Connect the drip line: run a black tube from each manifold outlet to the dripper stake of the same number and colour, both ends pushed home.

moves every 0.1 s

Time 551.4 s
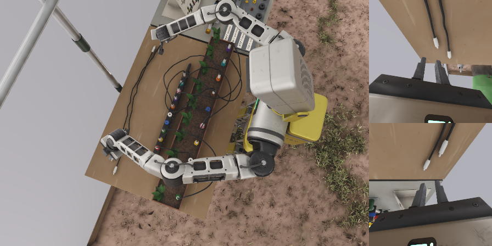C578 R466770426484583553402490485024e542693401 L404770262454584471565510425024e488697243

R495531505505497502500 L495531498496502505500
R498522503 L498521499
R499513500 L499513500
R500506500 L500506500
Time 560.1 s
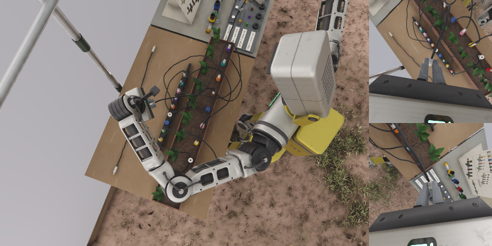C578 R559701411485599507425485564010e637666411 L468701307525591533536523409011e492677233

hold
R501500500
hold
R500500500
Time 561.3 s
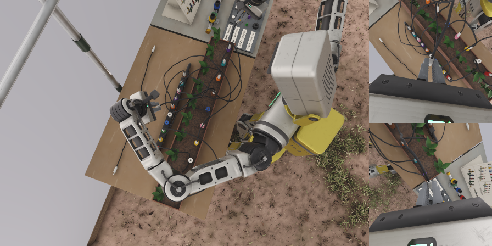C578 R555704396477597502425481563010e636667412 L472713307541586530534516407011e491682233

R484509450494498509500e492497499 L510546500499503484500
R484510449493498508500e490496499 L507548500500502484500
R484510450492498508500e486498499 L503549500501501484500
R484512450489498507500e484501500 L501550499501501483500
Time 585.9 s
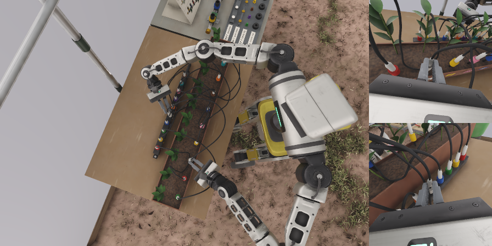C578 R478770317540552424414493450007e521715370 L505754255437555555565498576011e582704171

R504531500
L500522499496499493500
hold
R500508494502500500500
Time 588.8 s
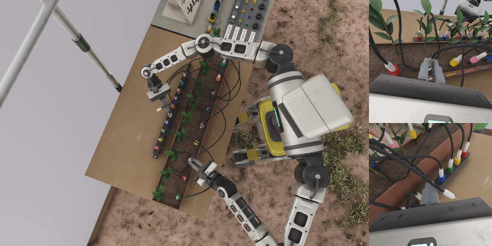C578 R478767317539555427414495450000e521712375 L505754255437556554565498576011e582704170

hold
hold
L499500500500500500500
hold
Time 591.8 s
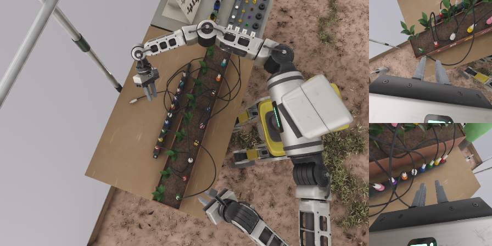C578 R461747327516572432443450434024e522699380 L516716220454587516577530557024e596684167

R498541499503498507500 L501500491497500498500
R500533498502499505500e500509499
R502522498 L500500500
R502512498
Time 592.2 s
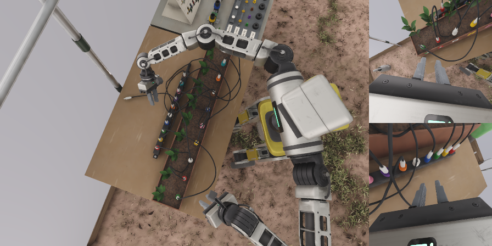C578 R461762326512575435449448431024e522704380 L516716217456589514578530556024e596684167

R502505498
R501501498
hold
R500500500
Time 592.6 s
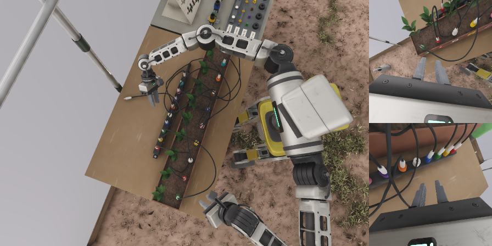C578 R461763326512575435449448432024e522705380 L516716217456589514577530556024e596684167

hold
hold
hold
hold
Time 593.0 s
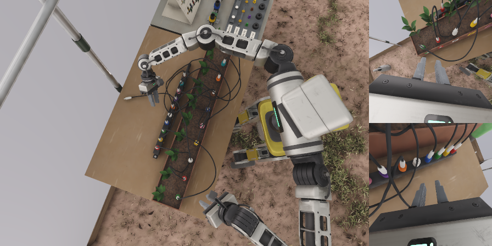C578 R461763325512575435449448432024e522705380 L516716217456589514577530556024e596684167

R501499500
hold
hold
hold
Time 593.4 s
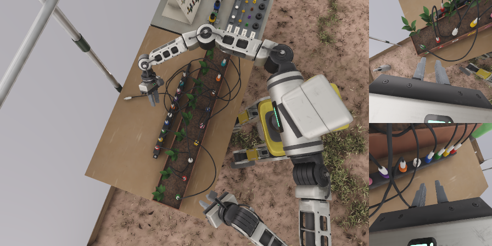C578 R462763325512575435449448432024e522704381 L516716217456589514577530556024e596684167

R495495499502500502500
R490489498505500503500
R484480497508500505500
R478472497511501507500
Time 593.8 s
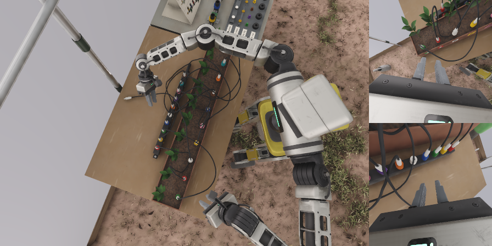C578 R458758325509580440451451428024e521701378 L516716217456589514577530556024e596684167

R473466496514501508500
R470464496516501509500
R470467496515501511500
R470472496514500512500
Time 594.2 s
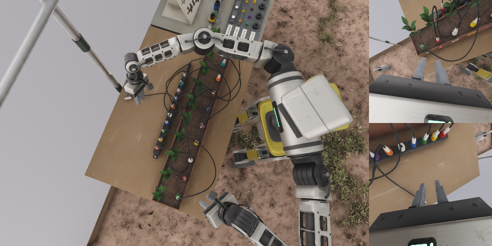C578 R445743323496591459456461419024e517690365 L516716217456589514577530556024e596684167

R471481496513499513500
R473490495512498514500
R473498496510496515500
R474503496509495515500
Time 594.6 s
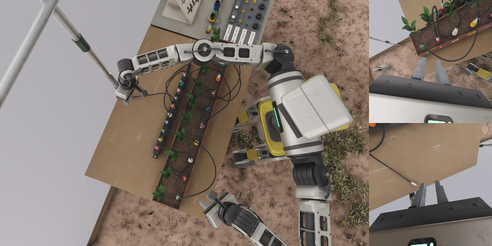C578 R433738321477594475466469411024e515688352 L516716217456589514577530556024e596684167

R476508498509495515500
R478511501509494515500
R482517507509492515500
R487523514509491514500
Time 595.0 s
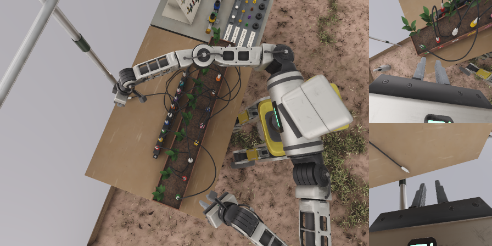C578 R423743322458590485482476405024e515690351 L516716217456589514577530556024e596684167

R493530519508490513500
R497534522508489512500
R498535524508489512500
R498535524508489512500e503509522
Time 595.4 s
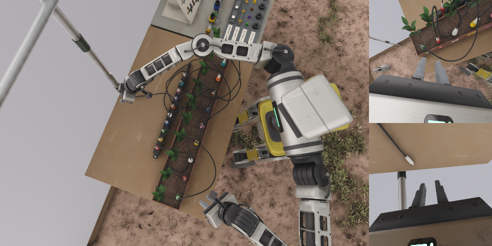C578 R421757332444582489501487401024e516693364 L516716217456589514577530556024e596684167

R499536522508490511500
R498534519507491510500
R498532515505493507500e504524508
R499527510503495504500
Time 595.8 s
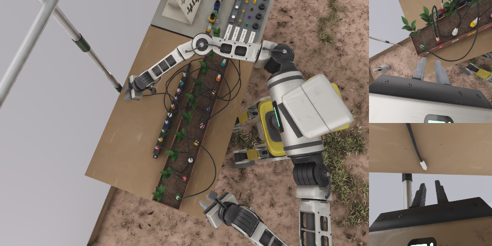C578 R420772340434574488516499401024e518701369 L516716217456589514577530556024e596684167

R499520506502498502500
R499512501
R500507500
R500503500
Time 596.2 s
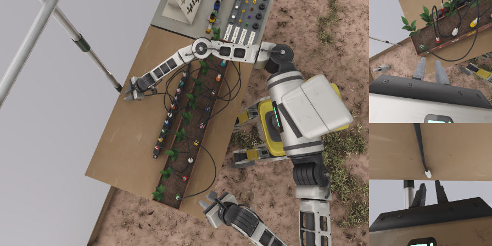C578 R420779341433573488518501402024e518706368 L516716217456589514577530556024e596684167

hold
hold
R500502500
R501505500
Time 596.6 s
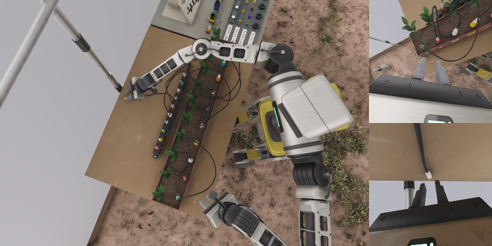C578 R420780341433573488518501402024e518706368 L516716217456589514577530556024e596684167

R501509500
R501512500
R501513500499500501500
R501512501
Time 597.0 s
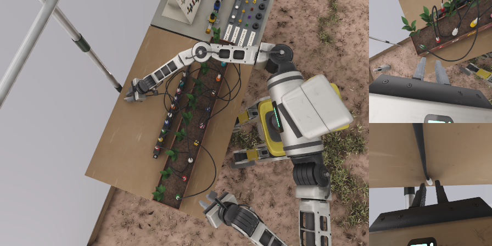C578 R421785341432573488518500402024e519710367 L516716217456589514577530556024e596684167

R500509501
R500506500
R500503499
hold
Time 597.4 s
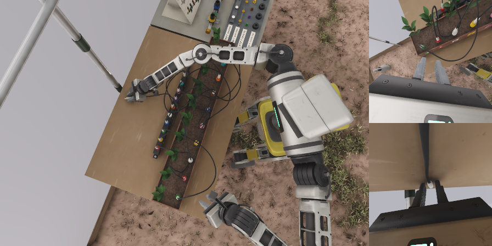C578 R421786342432572488518500402024e519712366 L516716217456589514577530556024e596684167

hold
hold
hold
hold
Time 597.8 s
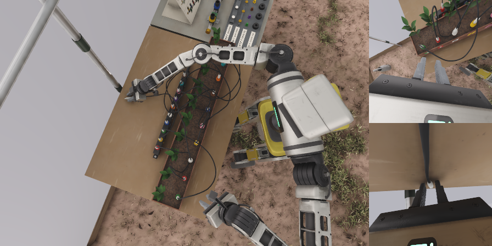C578 R421786342432572488518500402024e519712366 L516716217456589514577530556024e596684167

hold
hold
R500503500500500499476
hold
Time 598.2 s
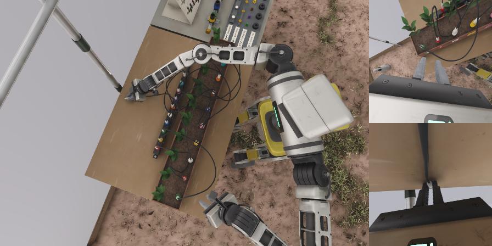C578 R421786342433573488518500402011e519712366 L516716217456589514577530556024e596684167

hold
hold
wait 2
R501502499
hold
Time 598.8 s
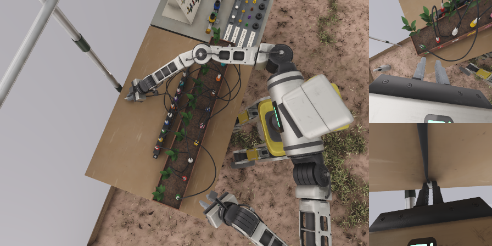C578 R421786342432573488518500402011e519712366 L516716217456589514577530556024e596684167

R501499499
R501493499
R502483500499501498500
R505471499497503495500
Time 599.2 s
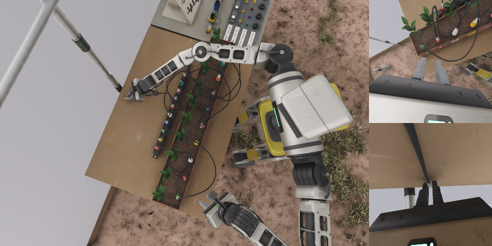C578 R421783341433574488517499401011e519709368 L516716217456589514577530556024e596684167

R508462498496504492500
R510455496495506488500
R513452495493507485500
R514450495492507485500
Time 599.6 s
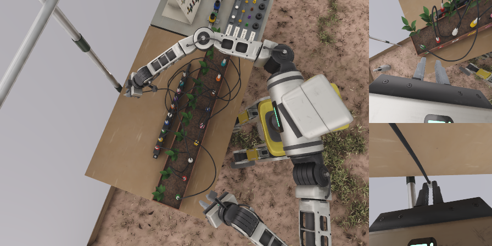C578 R426764340445583486508489401011e519696374 L516716217456589514577530556024e596684167

R514449496492508485500
R514449495492508484500
R515451494493507484500
R519456491493507484500
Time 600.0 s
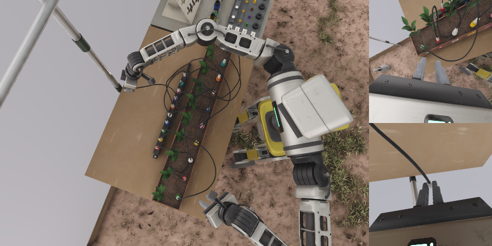C578 R432742338464591481492477403011e519686373 L516716217456589514577530556024e596684167

R525462487494508484500e501477491
R532469483495508483500e503480495
R537475479495507483500e503484499
R540479477495507483500
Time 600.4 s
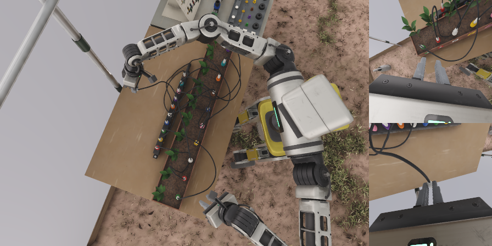C578 R446727330485596476475473407011e520677371 L516716217456589514577530556024e596684167

R541481476495508483500
R542481475495508483500
R541484476496507483500
R537491479496507483500
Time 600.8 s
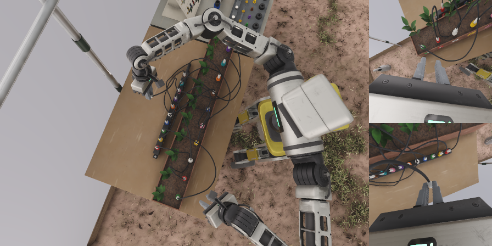C578 R464719320506595470457475413011e522673373 L516716217456589514577530556024e596684167

R531501482495508483500
R522515487495508483500
R514528492495508484500
R509538496496509484500
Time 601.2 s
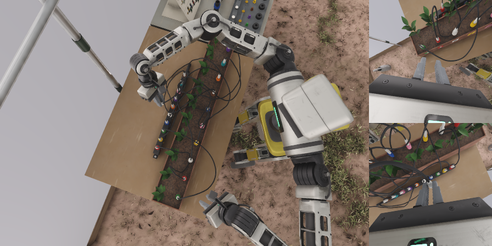C578 R474725313526589461442482421011e521678374 L516716217456589514577530556024e596684167

R506543499496509484500
R505545499495508484500e494527494
R505544498496508485500e496527493
R505543498497508487500
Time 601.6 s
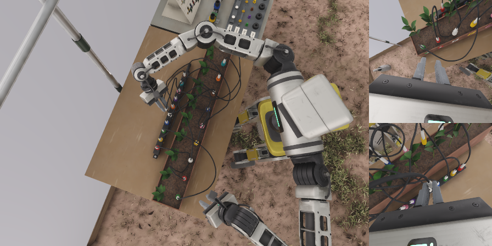C578 R477744313540577451429493430011e518690372 L516716217456589514577530556024e596684167

R504540499497506490500
R502533500498504494500
R501526500499502496500
R500518500
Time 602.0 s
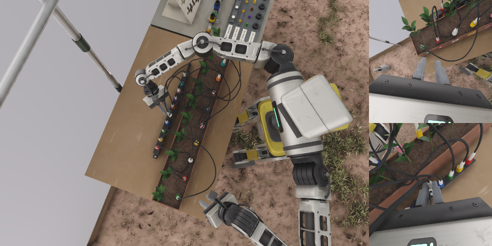C578 R478759312546571446424500435011e518701368 L516716217456589514577530556024e596684167

R500511500
R500505500
hold
hold
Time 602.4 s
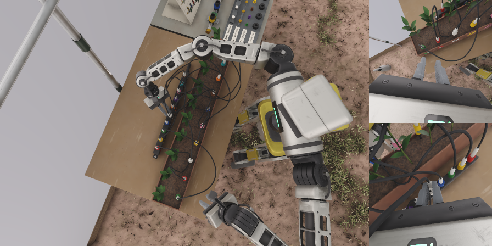C578 R478762312546571446424500435011e518703367 L516716217456589514577530556024e596684167

R500500500
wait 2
R501500499499500500500
R501500498498500499500
R501500498498500499500
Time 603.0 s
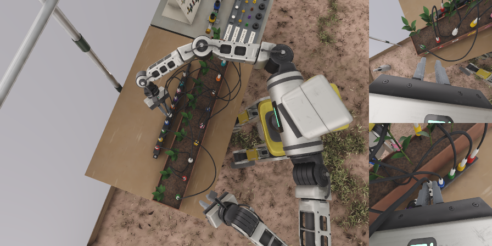C578 R478762312546569445424499435011e518704367 L516716217456589514577530556024e596684167

R502500498498500499500
hold
R501500500499500499500
hold
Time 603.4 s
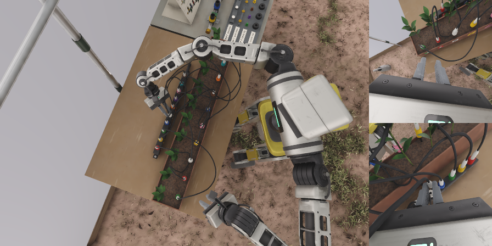C578 R479762312547567443424499435011e518704367 L516716217456589514577530556024e596684167

hold
R500507504
R500514509
R500515509
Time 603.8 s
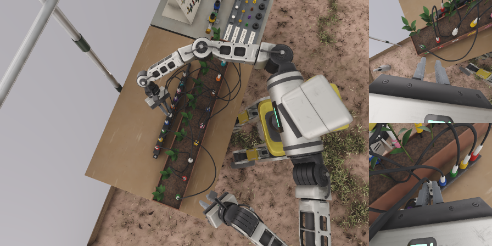C578 R479766314547567443424499435011e518706367 L516716217456589514577530556024e596684167

R500512505
R501511502
R500511501
R499516501502500502500
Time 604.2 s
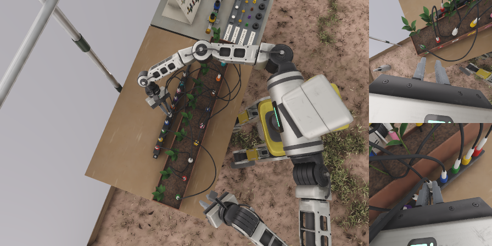C578 R479770315547567443424499435011e518709366 L516716217456589514577530556024e596684167

R500523500504500503500
R500523500504501503500
R500524500505501502500 L497502500500500500500
R500522500504500502500
